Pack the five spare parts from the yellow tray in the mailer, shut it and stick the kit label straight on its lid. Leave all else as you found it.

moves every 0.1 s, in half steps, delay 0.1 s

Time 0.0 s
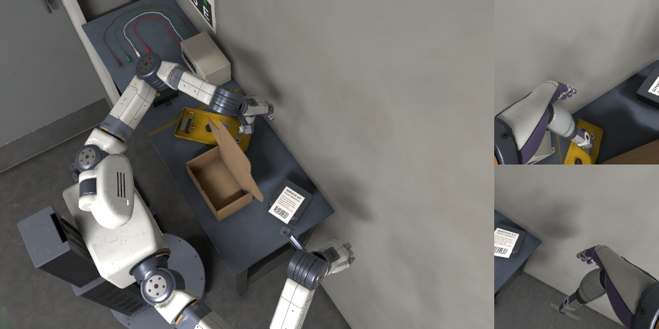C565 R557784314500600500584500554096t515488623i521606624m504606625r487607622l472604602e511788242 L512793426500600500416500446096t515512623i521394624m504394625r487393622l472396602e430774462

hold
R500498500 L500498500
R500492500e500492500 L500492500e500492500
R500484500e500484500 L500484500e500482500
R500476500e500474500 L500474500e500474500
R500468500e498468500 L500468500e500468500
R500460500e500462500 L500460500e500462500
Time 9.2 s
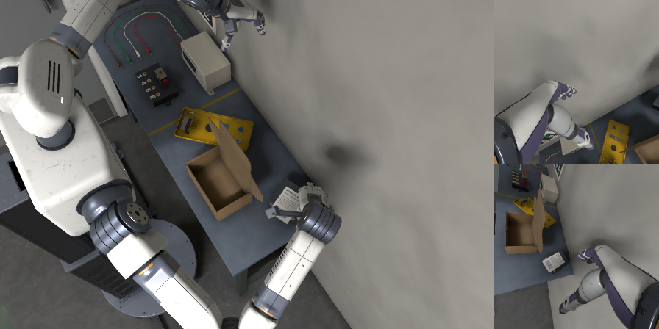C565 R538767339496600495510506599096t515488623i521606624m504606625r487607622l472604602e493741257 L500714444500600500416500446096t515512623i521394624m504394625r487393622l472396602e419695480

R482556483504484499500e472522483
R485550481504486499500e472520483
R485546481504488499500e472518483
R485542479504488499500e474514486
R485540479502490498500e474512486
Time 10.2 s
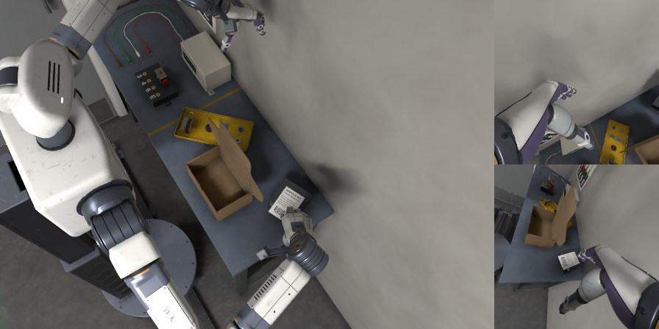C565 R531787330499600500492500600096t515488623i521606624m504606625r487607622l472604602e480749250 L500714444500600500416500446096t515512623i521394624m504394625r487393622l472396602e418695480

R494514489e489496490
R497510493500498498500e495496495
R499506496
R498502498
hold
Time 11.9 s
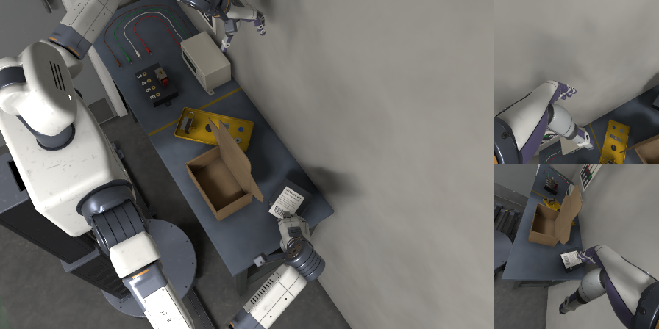C565 R531789328500600500491500600096t515488623i521606624m504606625r487607622l472604602e479748248 L500714444500600500416500446096t515512623i521394624m504394625r487393622l472396602e419695480

hold
R499502502t500501500i500499500m500499500r500499500l500499500 L500502500t500499500i500501500m500501500r500501500l500501500
R493506508500496500500t500512501i500488501m500488500r500488500l500491505 L495512496500504500500t500489501i500512501m500512500r500512500l500509505
R482514518500492500500t500512501i500486501l500492504 L491524490500510500500t500488501i500514501l500508504
R463528537500486500500t500514501i500487500m500488500r500489500 L482546480500520500500t500486501i500513500m500512500r500512500
R448540554500480500500t500513500i500488500m500488500r500488500l501489503 L475568470500530500500t500487500i500512500m500512500r500512500l501511503
R436548567500474500500t500512500i500488500m500488500r500488500l500487502 L469584464500536500500t500488500i500512500m500512500r500512500l500513502
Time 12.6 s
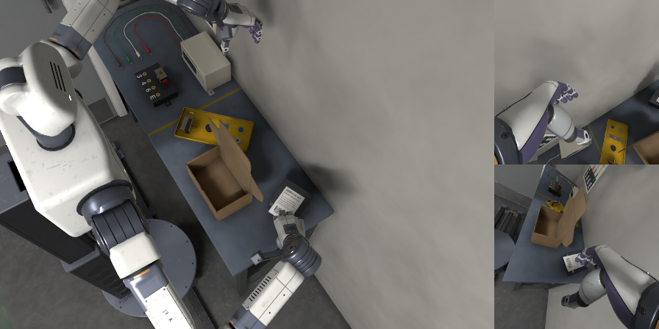C565 R525793333500600500484500599073t515503625i521590625m504593625r488593622l473593608e479752250 L498720440500600501411501455074t515498625i521410625m504408625r488407622l473407608e416701483

R431552573500472500500t500512500i500488500m500488500r500488500l500488501 L466590460498540499500t500488500i500512500m500512500r500512500l500512501
R429556574502472501500t500511500i500488500m500488500r500488500l500493499 L465592458498540499500t500489500i500512500m500512500r500512500l500507499e469552522
R429554573502472501500t500510500i500495500m500488500r500488500l500492499 L465592460499540502500t500490500i500505500m500512500r500512500l500508499
R427554572500472500500t500507500i500495500m500495500r500495500l500497500 L463592459500540500500t500492500i500505500m500505500r500505500l500503500
R428554570500472500500t500502500i500497500m500496500r500496500l500496500 L461592463500540500500t500498500i500503500m500504500r500504500l500504500
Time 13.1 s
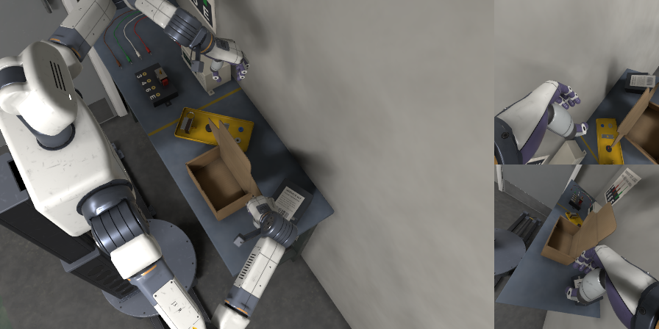C565 R507807352500600500460500592038t515520625i521574625m504573625r488573622l473576609e481766262 L489744430500600501401500489038t515480625i521426625m504427625r488427622l473424609e409715488

R427556572500472500500t500499500i500499500m500499500 L457592467498540499500t500501500i500501500m500501500
R432558572500472500500t500505499i500497500m500496500 L453592472497540501500t500495499i500503500m500504500
R443566559500478500500t500501500i500499500m500499500 L447590476499540502500t500499500i500501500m500501500
R459570542502484501500t500506499i500496499m500498499 L445588482500540500500t500494499i500504499m500502499e448536511
R476562521t500499500i500501500m500501500 L442588483500540500500t500501500i500499500m500499500
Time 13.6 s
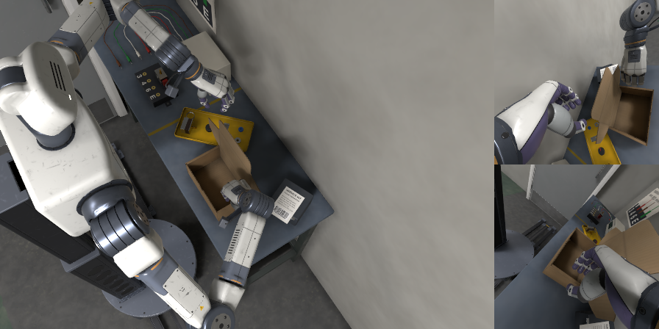C565 R491823369500600499440501580031t515524624i521570625m504570625r488571622l473573609e480779276 L477767422500600501403500525031t515476624i521430625m504430625r488429622l473427609e398728491

R491542505i500501500 L441588485498538499500i500499500
R500522500500500500500 L445588486498538499500
L453586489500540500500
L463586491500540500500
L473586493500540500500
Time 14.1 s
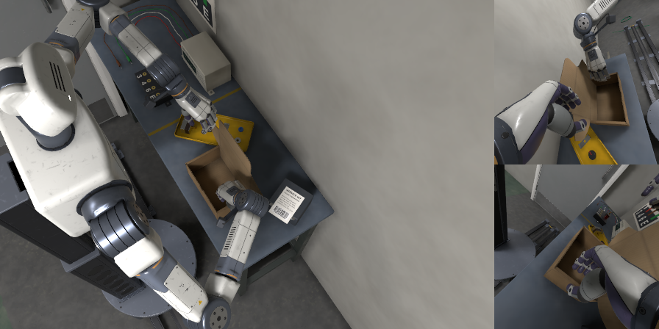C565 R489830371500600500438500579032t515523624i521570625m504570625r488571622l473573609e479781278 L463792418500600500420500560032t515477624i521430625m504430625r488429622l473427609e386737492

R501500498 L484586491500540500500
L493584491500540500500e518518492
L499584493500540500500
L500584494500538500500
L500590494500532500500
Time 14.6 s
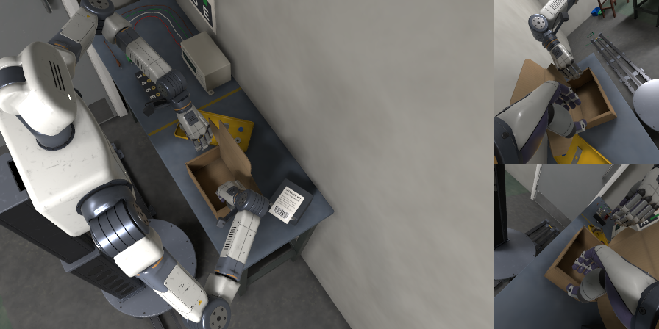C565 R489830370500600500438500579032t515523624i521570625m504570625r488571622l473573609e478781278 L460812417500600500443500582032t515477624i521430625m504430625r488429622l473427609e391743489

L502590496500524500500
L499570497
L499546497500504500500
L500520500
L500506500
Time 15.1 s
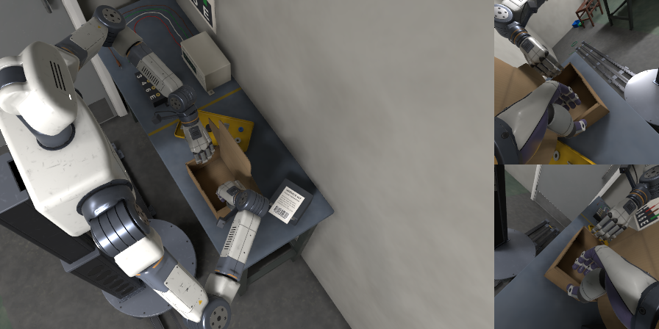C565 R489830370500600500438500579032t515523624i521570625m504570625r488571622l473573609e478781278 L460830416499600500456500590032t515477624i521430625m504430625r488429622l473427609e394750486

hold
hold
R500510500t500504500i500496500m500496500r500496500l500496500 L500508500t500496500i500504500m500504500r500504500l500504500
R498520499t501507499i500497499m500498499l500495500 L498520499t500493499i500503499m500502499l500505500
R497532501t500503500i500497500m500497500 L498532499t500497500i500503500m500503500
R497538501t500508498i500496499m500497499 L499538502t500492498i500504499m500503499e507514492
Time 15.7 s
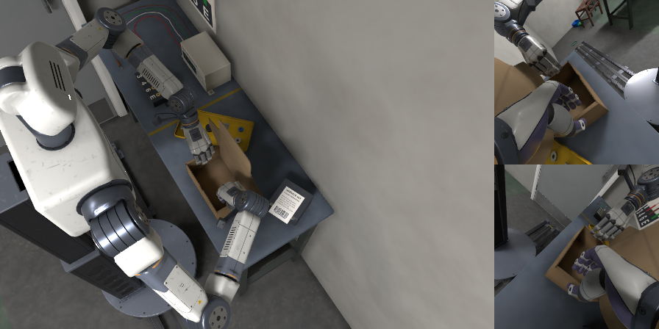C565 R489833370500600500438500579025t516528624i521567625m504568625r488567622l473569609e477781278 L460833416500600500456500590025t515472624i521433625m504432625r488433622l473431609e394752485

R500536500t499499501i500499501m500499501 L499536502t500501501i500501501m500501501e507512492
R501526498t500507499i500498500m500498500 L500528500t500494499i500502500m500502500e505512493
R500514500t500496501i500502500m500501500 Lt500504501i500498500m500499500e502508496
Ri500501500 L500504500i500499500
R500500500m500501500 Lm500499500
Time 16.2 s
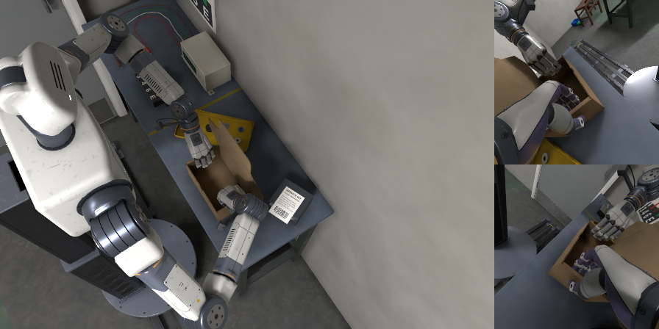C565 R489840370500600500438500579020t515531624i521566625m504566625r488567622l473569609e476783279 L460840416500600500456500590021t515470624i521434625m504434625r488433622l473431609e396754484

hold
L500500500
Rt500504500i500496500m500495500r500495500l500495500 Lt500496500i500504500m500504500r500505500l500505500
hold
Rt500504500i500496500m500495500r500494500l500495500 Lt500496500i500504500m500505500r500505500l500505500
Rt500503500i500496500m500495500r500494500l500495500 Lt500497500i500504500m500505500r500505500l500505500
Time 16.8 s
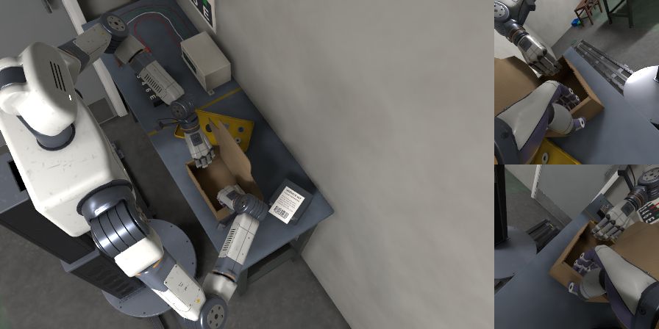C565 R489839370500600500438500579017t515531624i521563625m504562625r488563622l473564609e476783279 L460840416500600500456500590018t515469624i521437625m504437625r488437622l473436609e395754484

Rt500503500i500496500m500495500r500494500l500495500 Lt500497500i500504500m500505500r500505500l500505500
Rt500503500i500495500m500495500r500494500l500495500 Lt500497500i500505500m500505500r500505500l500505500
Rt500504500i500495500m500495500r500494500l500495500 Lt500496500i500505500m500505500r500505500l500505500
Rt500504500i500495500m500495500r500495500l500495500 Li500505500m500505500r500505500l500505500
Rt500501500i500499500m500499500l500496500 Li500500499m500500499r500505500l500504500
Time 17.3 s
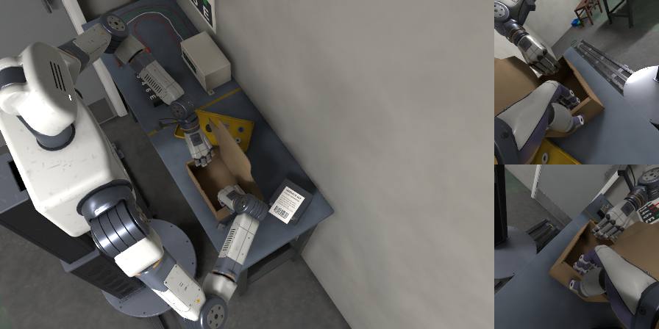C565 R489839370500600500438500579007t515534624i521557626m504556626r487554622l472557609e476783279 L460839416500600500456500590008t515465624i521442626m504444626r488445622l472444609e396754484

Rt501512496i500494497m500498498r500497499 Lt501490496i500506497m500503498r500502499
Rt502523490i499488494m500495496r501496498 Lt502478491i499512495m500506497r501504498
Rt503530486i499484493m501492495r501495498 Lt503471486i499517493m500509496r501506497
Rt503528487m501492496r501494497 Lt503472487r501505498
Rl500499500 Ll500501500
hold
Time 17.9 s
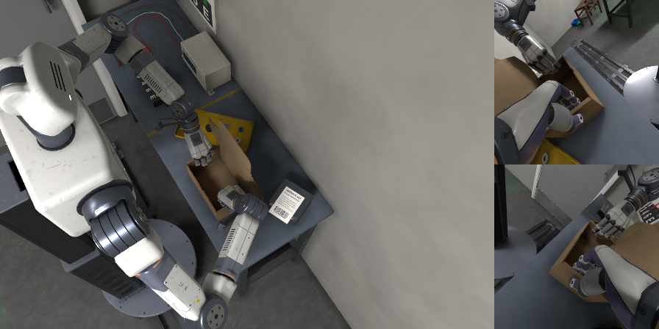C565 R489839370500600500438500578004t516537624i522556625m505555625r487553622l472553609e476783279 L460840416500600500456500590004t516463623i522444625m503445625r488446622l472447609e396754484

Ri498484493
hold
R501500498 L501500498
R505500493500500500500 L506500491
R513500484 L509500482
R522500472500498500500 L517500468500498500500
R531500461 L524500456500496500500
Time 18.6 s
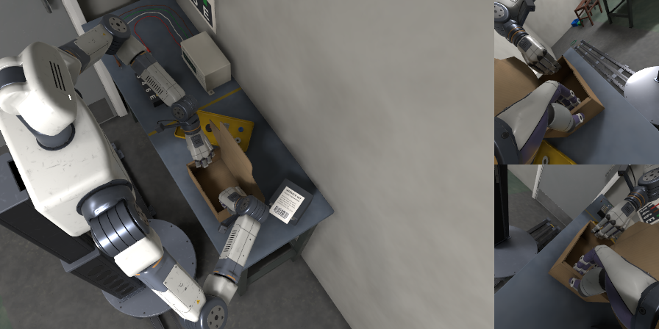C565 R491840367500600500437500578004t516537624i520556625m505555625r487553622l472553609e477782277 L462840412500600500455500590004t516463623i522444625m503445625r488447622l472447609e398755482

R537500452500496500500 L529500449500494500500
R538500449 L531500446
R537500452500496500500e503484477 L530500447500496500500
R533500455e501486481 L526500452500496500500
R524500467500498500500 L520500463
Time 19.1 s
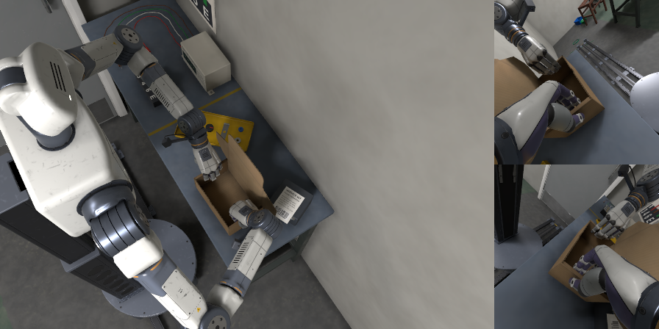C565 R500840355500600500434499575004t516537624i520556625m505555625r487553622l472553609e478777271 L470840399500600500452500588004t516463623i522444625m503445625r488447622l472447609e407760476

R516500476 L515500474501498498500
R509500489 L507500488
hold
hold
hold
Rt501514495i500492497m500496498r501497499 Lt501486495i499508497m501504498r500503499
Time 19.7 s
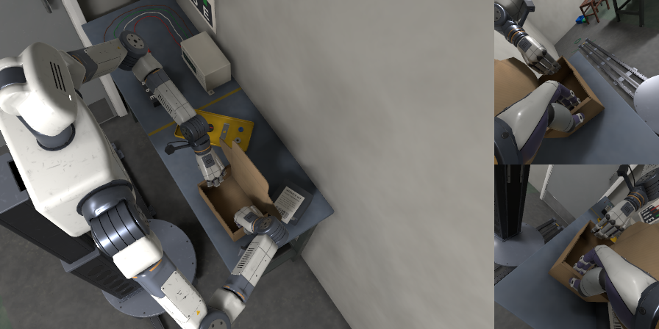C565 R502840352500600500434500575004t516537624i520556625m505555625r487553622l472553609e479776270 L472840396500600500452500587004t516463624i522443625m503445625r488447622l472447609e410762474

Rt500499500i500499500m500499500r500499500 Lt500501500i500501500m500501500r500501500
Rt500498500i500502500m500502500r500502500l500502500 Lt500502500i500498500m500498500r500498500l500498500
Rt500497500i500504500m500504500r500504500l500505500 Lt500504500i500496500m499496500r500496500l500495500
Rt500493500i500509500m500508500r499517501l499513500 Lt500508500i500491500m500492500r500490500l500485500
Rt500492500i500509500m500509500r500513500l500512500 Li500491500m500490500r500492499
Rt500495500i501505500r500508499 Lt499505500i500495500m501493500r500492500
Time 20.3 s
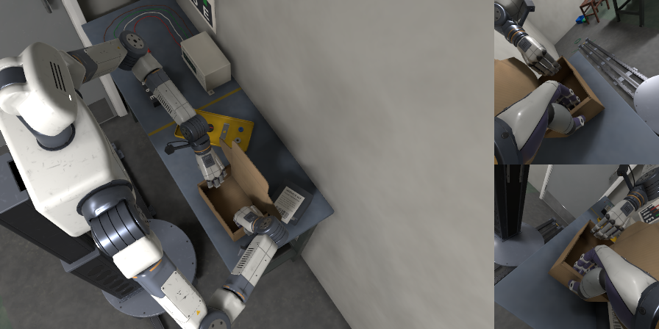C565 R502840352500600500434500575020t515529624i520565625m505563625r487567623l472564610e479776270 L471840396500600500451500587021t516471624i522435625m503437625r488438622l472435610e410762474

Rr501500499l501505500 Lr500495500l500496500
hold
hold
R500494500 L500496500i499500500
R498484499 L500488500
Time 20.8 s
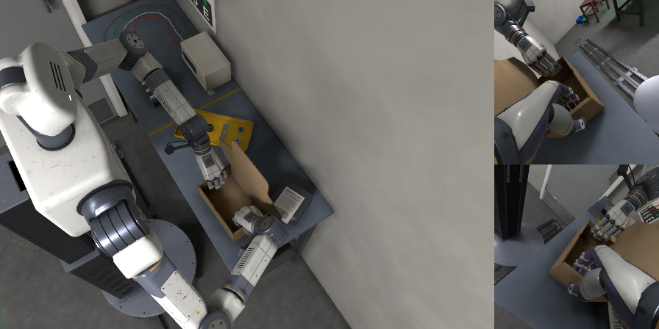C565 R502839352500600500434500575024t515527624i521566625m505566625r488567622l473569609e479775270 L471839396500600500451500587025t515473624i521433625m504433625r488433622l472431610e410762474

R500468500 L500476500
R500452500 L500466500e504480510
R506434496500504500500 L500454500
R519418486500510500500 L500444500
R533412472500520500500 L500448500
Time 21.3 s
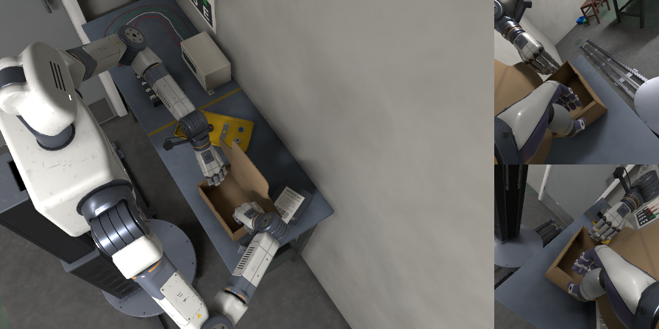C565 R504825351500600500437500577024t515527624i521566625m505566625r488567622l473569609e481770265 L471830396501600500451500587025t515473624i521433625m504433625r488433622l472431610e410757476

R547416459499530502500 L500460500
R555424451499536502500 L500480500499500502500
R560428449500538500500 L501492498
R562428450500538500500
R561426451500538500500
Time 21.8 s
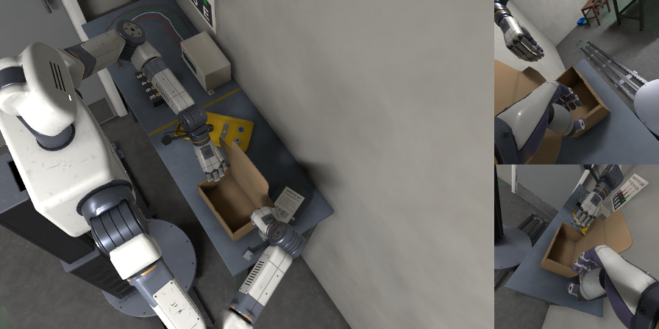C565 R518805339500600500463500593024t515527624i521566625m505566625r488567622l473569609e482754253 L471824396500600500451500587025t515473624i521433625m504433625r488433622l472431610e410755478

R556430452500536500500
R553434455500534500500
R543446464500528500500
R530464475500520500500
R516482487
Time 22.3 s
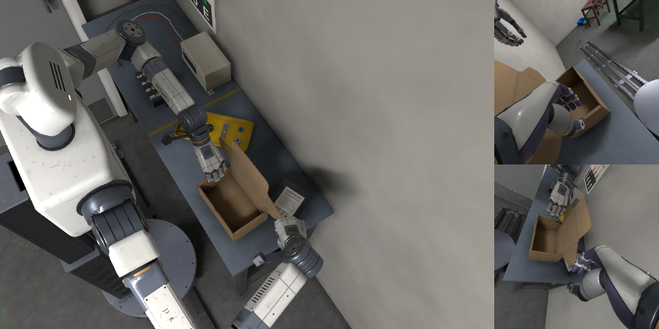C565 R530790329500600500489499599024t515527624i521566625m505566625r488567622l473569609e480741246 L471824396500600500451500587025t515473624i521433625m504433625r488433622l472431610e410755478

R506492496498504499500
hold
R500502500500500500500
hold
hold
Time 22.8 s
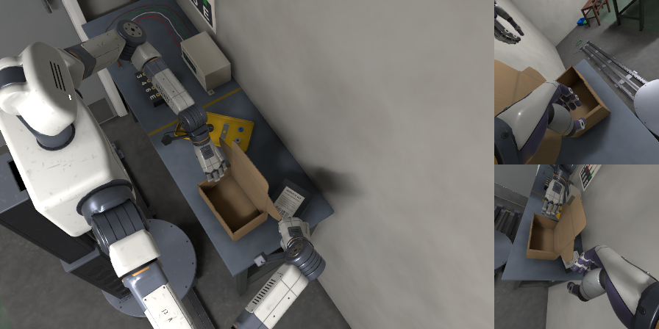C565 R531789328500600500491500600024t515527624i521566625m505566625r488567622l473569609e480740246 L471824396500600500451500587025t515473624i521433625m504433625r488433622l472431610e410755478

hold
Lt500504502i500494502m500504498r500501499
Lt500515503i499482503m501516486r501512493l502506498
Lt500526501i496470500m501521470r502523476l505520488
Lt501530498i495470496m502517459r502525457l507530469
Lt501525497i496480496m501507466r502512458l504521459
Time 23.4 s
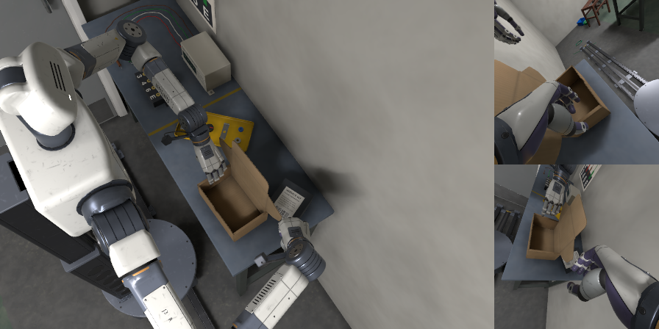C565 R531789328500600500491500600024t515527624i521566625m505566625r488567622l473569609e480740246 L471824396500600500451500587047t515493626i518409627m505453601r488453605l476447602e410755478

Lt500514497m501500482r501501474l501508468
Li499497499m500500493r500499488l500500482
hold
Lt500501500r500501497l501500496
hold
